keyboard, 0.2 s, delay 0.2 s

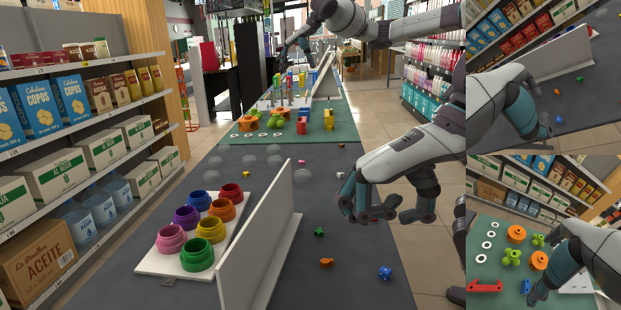R 266 130 1364, 0 100 0, -81 0 59, 119, tips 21 -14 152, 30 130 154, 6 130 155. L 205 296 400, -1 100 1, 99 1 -11, 24, tips 24 -27 133, 25 -90 135, 8 -54 93. Base. Camera 402, -4 35 94, 99 12 0

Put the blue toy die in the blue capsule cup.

L> d1 f19 s2
